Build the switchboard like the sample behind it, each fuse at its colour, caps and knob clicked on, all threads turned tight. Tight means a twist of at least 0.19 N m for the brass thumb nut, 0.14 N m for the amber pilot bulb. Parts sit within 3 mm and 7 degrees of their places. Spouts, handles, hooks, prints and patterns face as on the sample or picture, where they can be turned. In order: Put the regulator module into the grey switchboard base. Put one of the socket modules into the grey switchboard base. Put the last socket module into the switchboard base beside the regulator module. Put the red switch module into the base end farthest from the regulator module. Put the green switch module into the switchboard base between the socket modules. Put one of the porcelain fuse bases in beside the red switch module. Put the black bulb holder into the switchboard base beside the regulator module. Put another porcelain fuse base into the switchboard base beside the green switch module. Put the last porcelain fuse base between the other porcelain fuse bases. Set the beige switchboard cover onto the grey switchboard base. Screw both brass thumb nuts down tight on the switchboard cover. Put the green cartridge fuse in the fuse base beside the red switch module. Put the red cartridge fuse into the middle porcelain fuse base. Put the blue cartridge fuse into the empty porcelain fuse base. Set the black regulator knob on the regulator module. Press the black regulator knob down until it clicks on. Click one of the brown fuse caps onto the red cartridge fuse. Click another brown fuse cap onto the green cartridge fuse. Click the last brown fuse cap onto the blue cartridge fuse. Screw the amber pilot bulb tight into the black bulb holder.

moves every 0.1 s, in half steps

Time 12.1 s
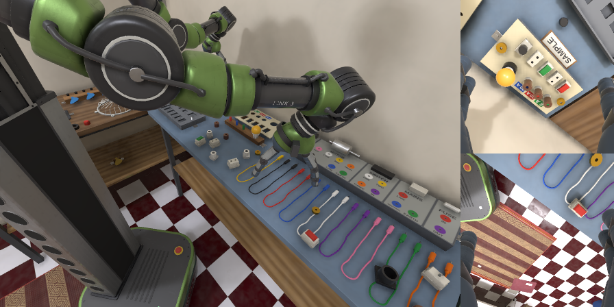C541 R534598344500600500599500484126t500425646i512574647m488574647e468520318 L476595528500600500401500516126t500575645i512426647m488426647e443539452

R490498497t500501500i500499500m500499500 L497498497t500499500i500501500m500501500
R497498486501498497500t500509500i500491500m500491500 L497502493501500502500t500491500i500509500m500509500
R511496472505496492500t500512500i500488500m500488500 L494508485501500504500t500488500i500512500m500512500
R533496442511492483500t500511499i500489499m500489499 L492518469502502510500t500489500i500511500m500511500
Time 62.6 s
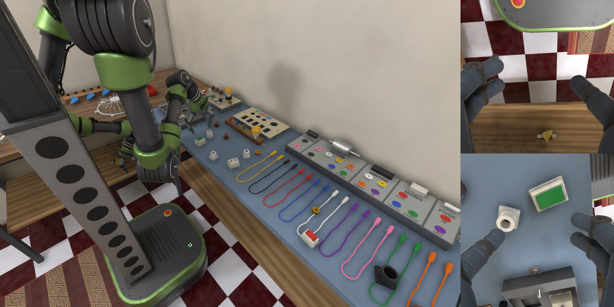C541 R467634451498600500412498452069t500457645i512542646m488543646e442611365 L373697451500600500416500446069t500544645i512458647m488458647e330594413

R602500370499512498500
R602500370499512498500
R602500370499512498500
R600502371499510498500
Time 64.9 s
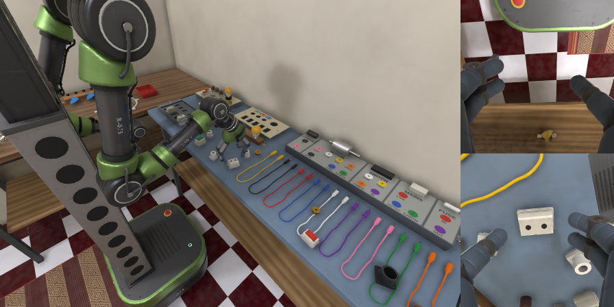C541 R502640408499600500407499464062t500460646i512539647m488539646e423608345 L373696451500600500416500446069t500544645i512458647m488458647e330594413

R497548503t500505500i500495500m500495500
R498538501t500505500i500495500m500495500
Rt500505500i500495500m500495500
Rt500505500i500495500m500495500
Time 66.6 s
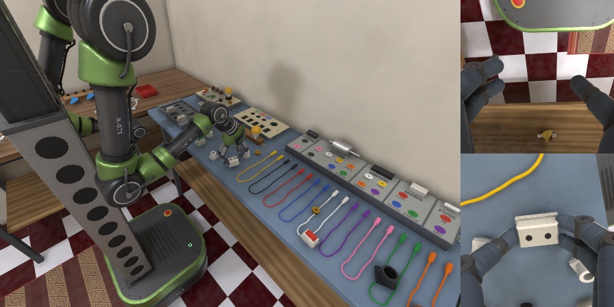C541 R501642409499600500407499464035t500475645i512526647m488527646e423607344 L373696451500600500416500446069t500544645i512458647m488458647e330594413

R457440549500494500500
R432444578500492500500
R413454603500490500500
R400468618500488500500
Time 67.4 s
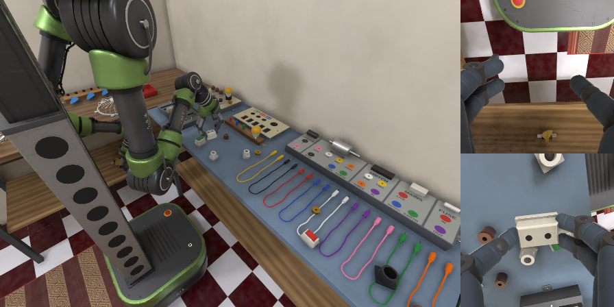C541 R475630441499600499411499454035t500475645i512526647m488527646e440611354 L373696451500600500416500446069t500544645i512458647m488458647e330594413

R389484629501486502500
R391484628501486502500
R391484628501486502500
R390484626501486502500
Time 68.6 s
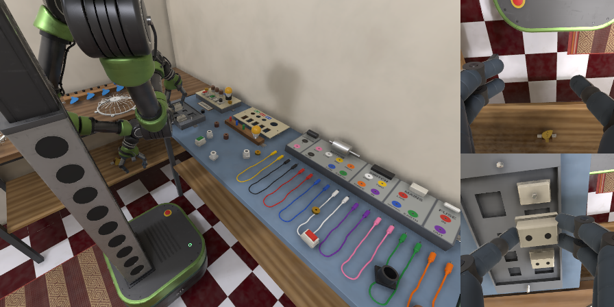C541 R429629497499600498422498437035t500475645i512526647m488527646e432600405 L372697451500600500416500446069t500544645i512458647m488458647e330594413

R486556514
R494540502
R499528498
R499516498502500499500
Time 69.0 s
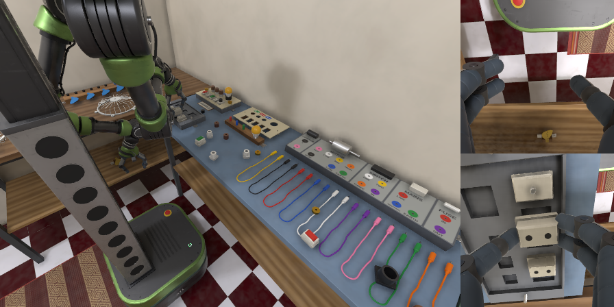C541 R428636499499600498423498437035t500475645i512526647m488527646e432600405 L373697451500600500416500446069t500544645i512458647m488458647e330594413

R501510497
hold
hold
hold
hold
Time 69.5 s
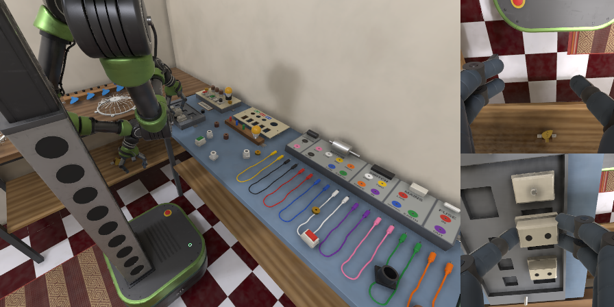C541 R428636499499600499423499437035t500475645i512526647m488527646e432600405 L372697451500600500416500446069t500544645i512458647m488458647e330594413

R499500496
hold
R498500494
hold
hold
R500500496
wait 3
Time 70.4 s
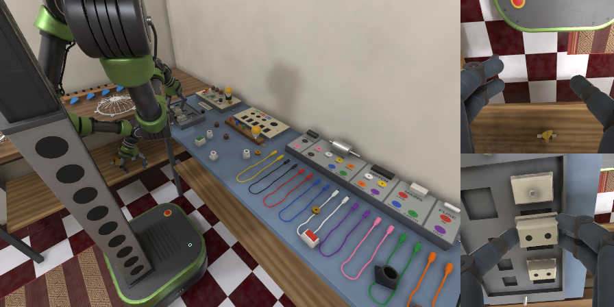C541 R428636498499600499423499437035t500475645i512526647m488527646e432601404 L372697451500600500416500446069t500544645i512458647m488458647e330594413

R500508500498500501500
R500516500497500503500
R501524502t500512497i500487496
R500528500
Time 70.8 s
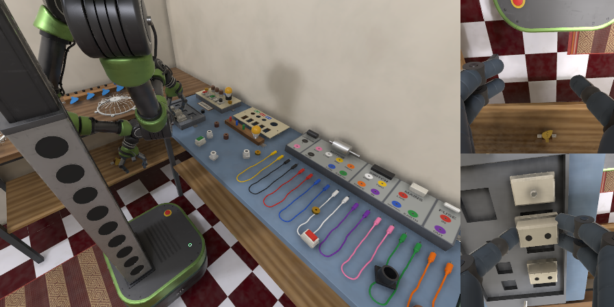C541 R429639499498600498423497437035t500474645i512526646m488526646e432600405 L372697451500600500416500446069t500544645i512458647m488458647e330594413

R499528498
R499524496
R499518496
hold
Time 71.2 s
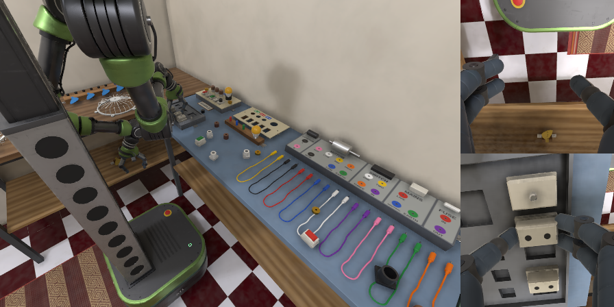C541 R428642499498600497423497437035t500474645i512526646m488526646e433601405 L372697451500600500416500446069t500544645i512458647m488458647e330594413

hold
R499502498
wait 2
Rt500507499i500494499m500494499
Rt500499500i500499500m500499500
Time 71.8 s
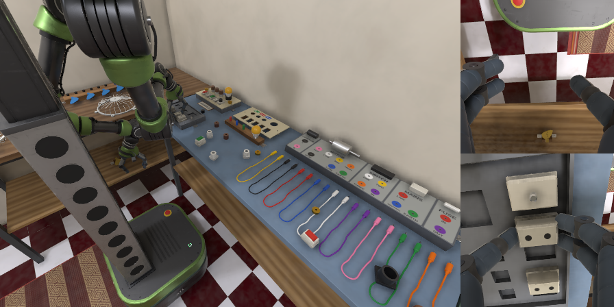C541 R428642499498600498423497437035t500474645i512526646m488527646e433601404 L372697451500600500416500446069t500544645i512458647m488458647e330594413

Rt500498500i500501500m500501500
Rt500497500i500502500m500503500
Rt500497500i500504500m500504500
Rt500492500i500508500m500508500
Rt500486500i500513500m500513500
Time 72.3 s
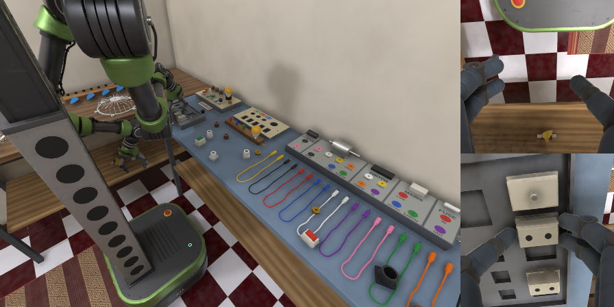C541 R429642499498600497423497437044t500469645i512530647m488531647e433601405 L373697451500600500416500446069t500544645i512458647m488458647e330594413

Ri500513500m500513500
Ri500513500m500513500
Ri500512500m500513500
Ri500513500m500513500
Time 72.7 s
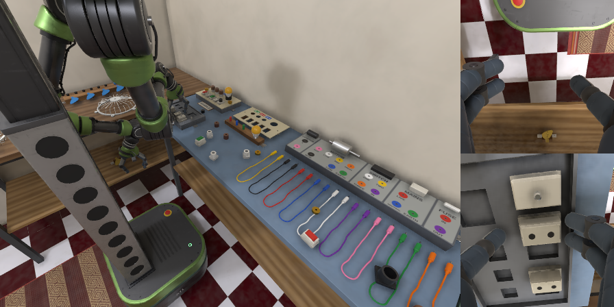C541 R429642499497600498423496437065t500457645i512539646m488539646e433601405 L373697451500600500416500446069t500544645i512458647m488458647e330594413

Ri500510500m500511500
Ri500499500m500499500
Ri500495500m500495500
R501490497m500494500
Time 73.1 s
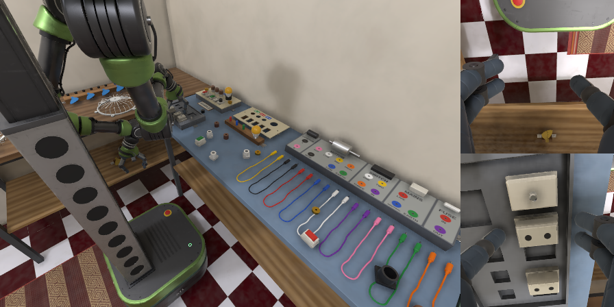C541 R428642499498600497423496437071t500457645i512545646m488546646e433601404 L372697451500600500416500446069t500544645i512458647m488458647e330594413

R500474496
R509460484500504500500
R525456465500508500500
R547462434500514500500
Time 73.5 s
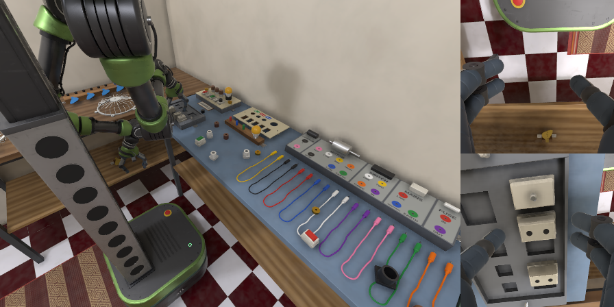C541 R430638497497600498422496438068t500457645i512543646m488543646e433601404 L372697451500600500416500446069t500544645i512458647m488458647e330594413

R570474404500518500500
R589484382500524500500
R598492367499528498500
R603498361499530498500
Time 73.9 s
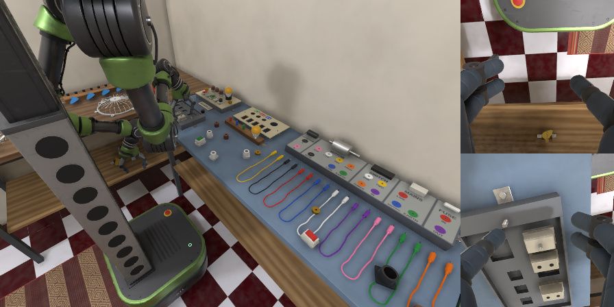C541 R442634482497600498415497447068t500457645i512543646m488543646e438607391 L373697451500600500416500446069t500544645i512458647m488458647e330594413

R604500359499532498500
R604502359499534498500
R604502359499536498500
R604502359499538498500
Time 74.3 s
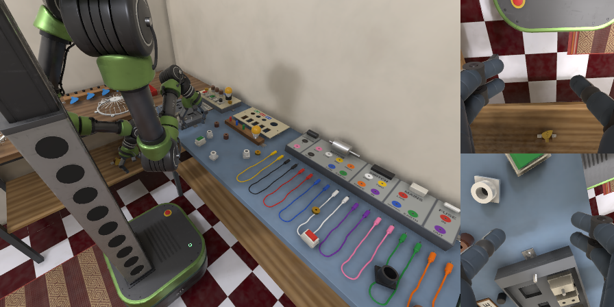C541 R458634460497600499407497463068t500457645i512543646m488543646e442611373 L373697451500600500416500446069t500544645i512458647m488458647e330594413

R603502357499540498500
R602502359499540498500
R602502359499542498500
R602502359499542498500
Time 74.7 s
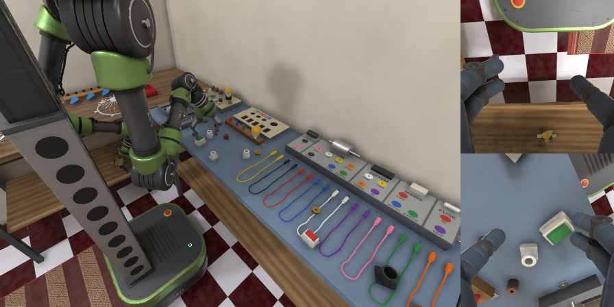C541 R474634438497600500401497484068t500457645i512543646m488543646e441611356 L373696451500600500416500446069t500544645i512458647m488458647e330594413

R604502359497542499500
R604502359497542499500
R604502359499544498500
R604502359499544498500
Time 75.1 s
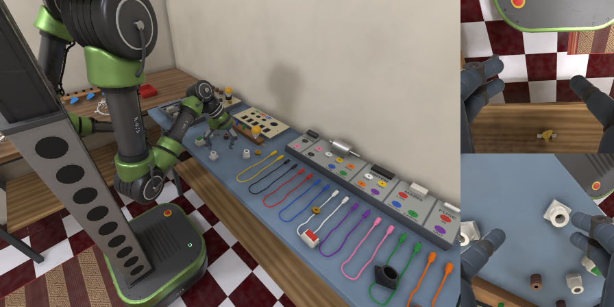C541 R491634417497600500400497506068t500457645i512543646m488543646e433610347 L373696451500600500416500446069t500544645i512458647m488458647e330594413

R604502359499544498500
R604504360499542496500
R604504360497542497500
R606504358497542497500
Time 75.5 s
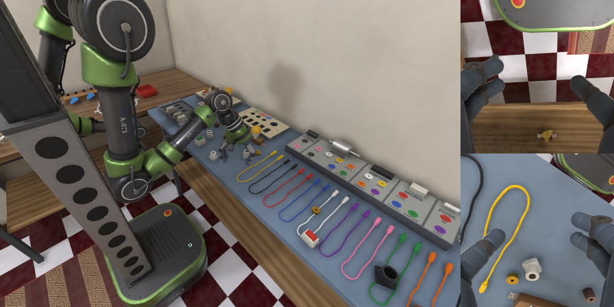C541 R507634395497600501404497529068t500457645i512543646m488543646e426609350 L373696451500600500416500446069t500544645i512458647m488458647e330594413

R606502358497542497500
R606502358499540498500
R607502357499540498500
R607502357499538498500
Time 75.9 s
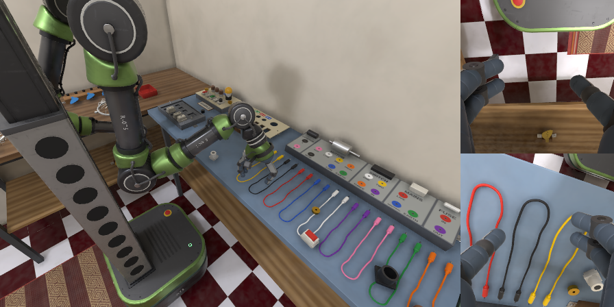C541 R523634374497600502413497549068t500457645i512543646m488543646e430610359 L373696451500600500416500446069t500544645i512458647m488458647e330594413

R607502355497536497500
R607500355497534497500
R607500355497532499500
R606502358497532499500
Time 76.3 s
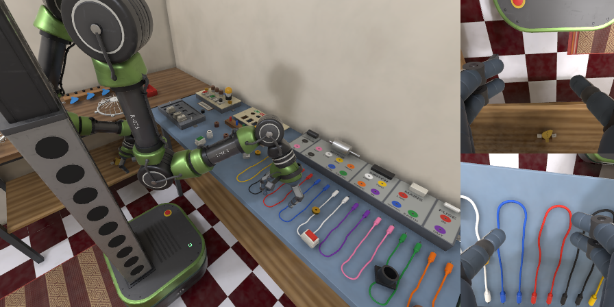C541 R539634352498600502424497565068t500457645i512543646m488543646e445611362 L373696451500600500416500446069t500544645i512458647m488458647e330594413

R603504361497528499500
R591506376497524499500
R574508403499518498500
R549510434499512498500
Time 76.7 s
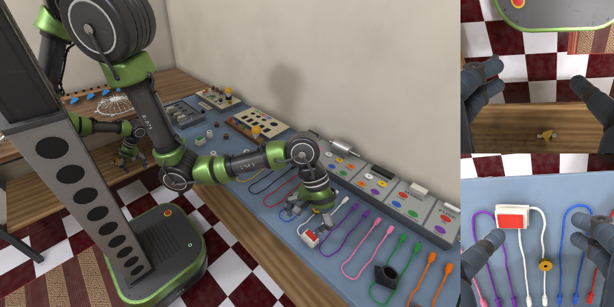C541 R554635333498600502434497575068t500457645i512543646m488543646e462609358 L373696451500600500416500446069t500544645i512458647m488458647e330594413

R527506464
R511504483
hold
hold
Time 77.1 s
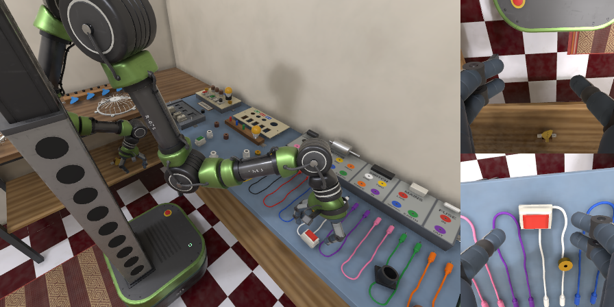C541 R557636328499600502436498577068t500457645i512543646m488543646e465608357 L373696451500600500416500446069t500544645i512458647m488458647e330594413

hold
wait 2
R497500503
hold
hold
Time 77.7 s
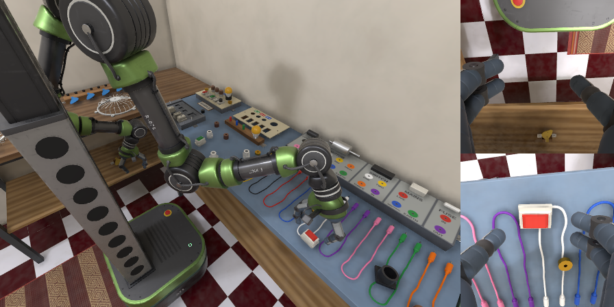C541 R557636329499600501436498577068t500457645i512543646m488543646e465608357 L373696451500600500416500446069t500544645i512458647m488458647e330594413

hold
hold
R497520499500510500500t500505500i500495500m500495500
R499538496500518500500
R499554496498518501500t500505500i500495500m500495500
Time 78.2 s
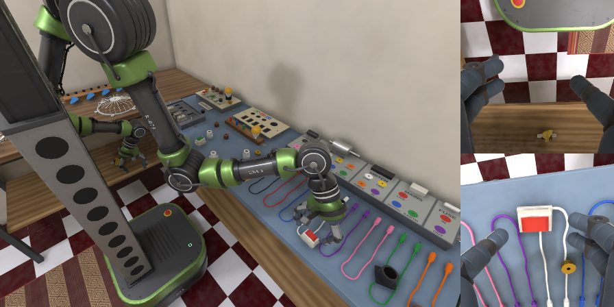C541 R557639329499600502440498580061t500461645i512539646m488539646e465608357 L373696451500600500416500446069t500544645i512458647m488458647e330594413

R499554498499514498500t500505500i500495500m500495500
R497542499t500505500i500495500m500495500
Rt500505500i500495500m500495500
Rt500505500i500495500m500495500
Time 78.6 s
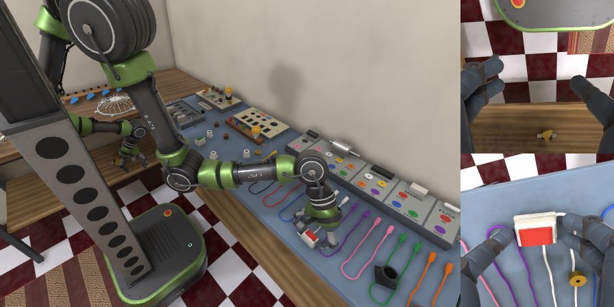C541 R557645328500600501443499582050t500467645i512534646m488533646e464609358 L373696451500600500416500446069t500544645i512458647m488458647e330594413

R497502499500500500500t500505500i500495500m500495500
Rt500505500i500495500m500495500
R497500499t500505500i500495500m500495500
Rt500505500i500495500m500495500
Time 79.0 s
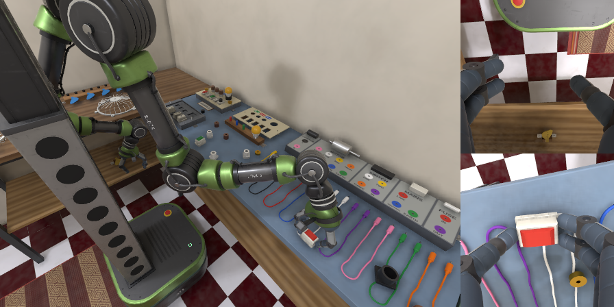C541 R557645328499600501443499582038t500472645i512528647m488528647e464609358 L373696451500600500416500446069t500544645i512458647m488458647e330594413

Rt500505500i500495500m500495500
Rt500501500i500499500m500499500
Rt500506498i500496499m500496499
Rt500512496i500492498m500492498
Rt500515495i500489497m500489497
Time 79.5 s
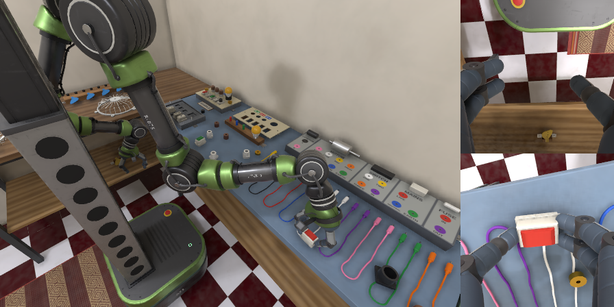C541 R557645328499600501443499582035t500475645i512527647m488527647e464609358 L373696451500600500416500446069t500544645i512458647m488458647e330594413

R496498501t500513496
R493484505500498500500t500513496i500488497m500488497
R488470513500496500500
R469462536500492500500
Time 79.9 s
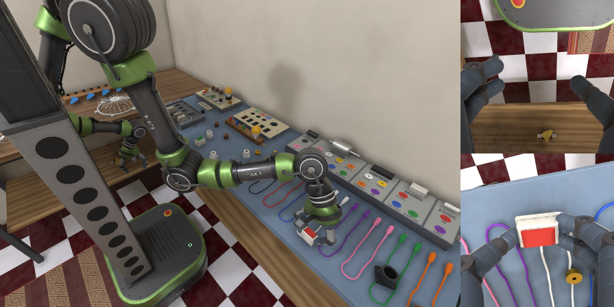C541 R557642329499600501442499582035t500475645i512527647m488527647e463609358 L373696451500600500416500446069t500544645i512458647m488458647e330594413

R448464565500488500500
R424472596500482500500
R408478615500478500500
R398484628500476500500
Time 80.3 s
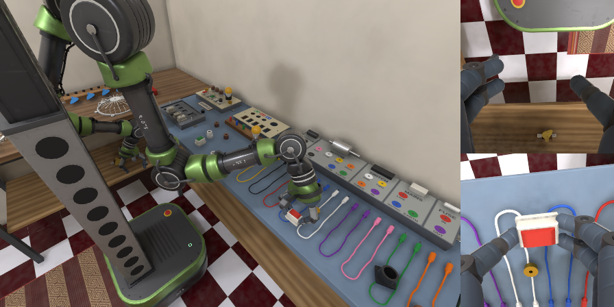C541 R546638344499600501435499576035t500475645i512527647m488527647e454610361 L373696451500600500416500446069t500544645i512458647m488458647e330594413

R395488633500474500500
R394490636501472502500
R394492636501470502500
R393492634503468501500
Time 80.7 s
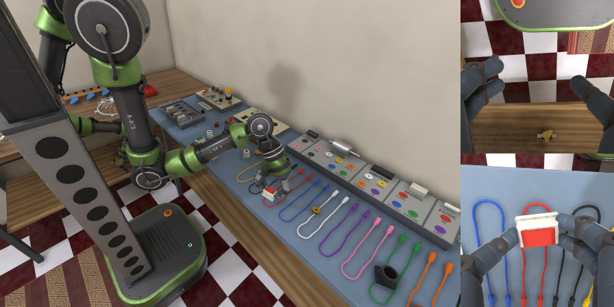C541 R530636365499600500424500566035t500475645i512527647m488527647e438611362 L373696451500600500416500446069t500544645i512458647m488458647e330594413

R392492635503466501500
R392492635503464501500
R392492637503464501500
R394492636503464501500
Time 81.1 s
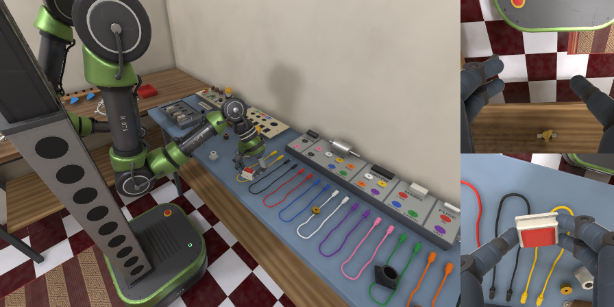C541 R514634386499600500413500550035t500475645i512527647m488527647e428610355 L373696451500600500416500446069t500544645i512458647m488458647e330594413

R394492636503464501500
R392494637501462502500
R393494638501462502500
R393494638501460502500
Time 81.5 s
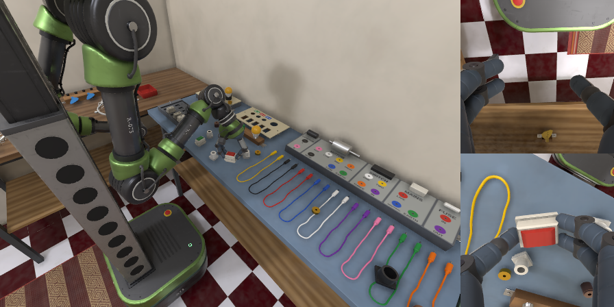C541 R498633407499600499405500532035t500475645i512527647m488527647e430609348 L373696451500600500416500446069t500544645i512458647m488458647e330594413

R393492638503460501500
R391492639503460501500
R391492639503460503500
R391492639501460504500
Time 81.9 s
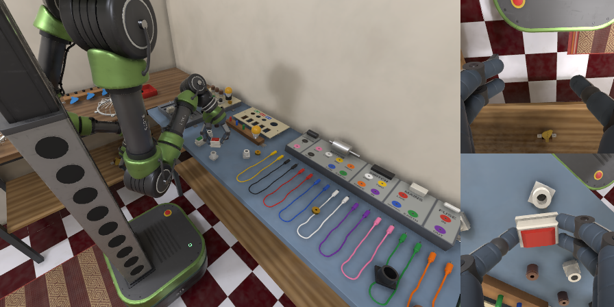C541 R482631429500600500401500511035t500475645i512527647m488527647e439611353 L373696451500600500416500446069t500544645i512458647m488458647e330594413

R391492639501460502500
R391492639501462502500
R391490639501462502500
R391490639501462502500
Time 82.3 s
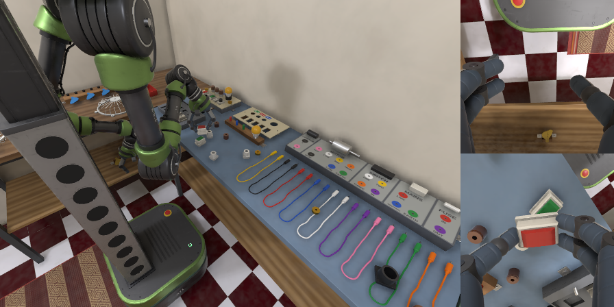C541 R465630450499600499400499490035t500475645i512527647m488527647e442611367 L373697451500600500416500446069t500544645i512458647m488458647e330594413

R391490639501462502500
R393490638503462501500
R393490638503464501500
R392490637503464501500
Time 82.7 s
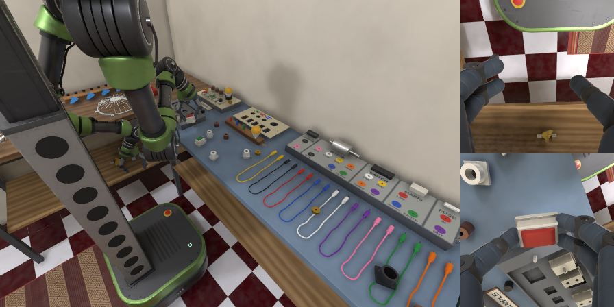C541 R449629472499600499404499471035t500475645i512527647m488527647e440608385 L373697451500600500416500446069t500544645i512458647m488458647e330594413

R392490637501466502500
R392490637501466502500
R395490638501468502500
R395490638503470501500
